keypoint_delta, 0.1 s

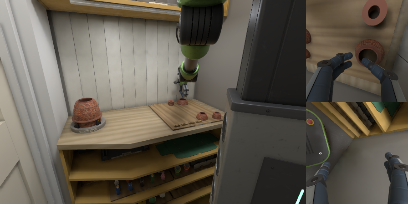R 537 502 584, 10 89 45, 38 -45 81, 126, tips 0 -75 146, 12 74 147, -12 74 147. L 261 333 1162, 9 95 -28, -30 30 91, 21, tips 0 20 145, 12 -19 146, -12 -19 147. Base. Camera 1239, 0 32 95, 100 0 0

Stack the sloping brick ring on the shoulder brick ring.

R500500500500500500500500500i500500500m500500500 L504530492499502504501499496t500501500i500500500m500500500 B500500500
